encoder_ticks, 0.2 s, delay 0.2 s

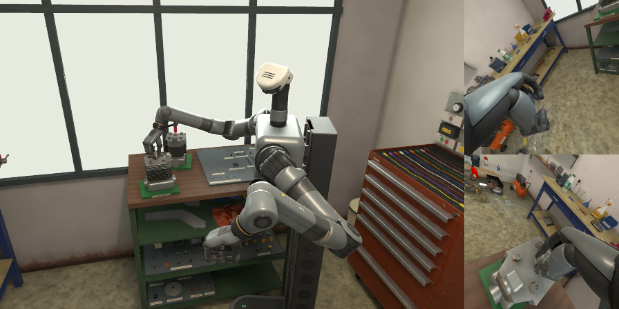R joints 37 52 -14 85 81 -84 -30, 626 -313 188, -10 3 -99, 63 78 -4, 2, tips 15 33 123, 24 58 124, 6 44 73, -13 40 64. L joints -47 36 78 139 98 -93 -20, 216 511 284, 0 0 -100, -98 19 0, 10, tips 18 -28 107, 26 -65 109, 6 -44 75, -13 -40 67. Torso joints 728. Camera 150 1248 957, 5 -90 -43, -100 -7 2
2464,2635,1893,3015,2968,1094,1708,2,15,33,123,24,58,124,6,44,73,-13,40,64,1508,2457,2932,3628,3162,993,1822,10,18,-28,107,26,-65,109,6,-44,75,-13,-40,67,728

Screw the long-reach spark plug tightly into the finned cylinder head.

2442,2640,1899,3046,2938,1122,1772,0,19,56,115,23,38,115,6,44,68,-13,40,60,1508,2458,2931,3628,3161,994,1824,10,18,-28,108,25,-65,109,6,-44,74,-13,-40,67,728
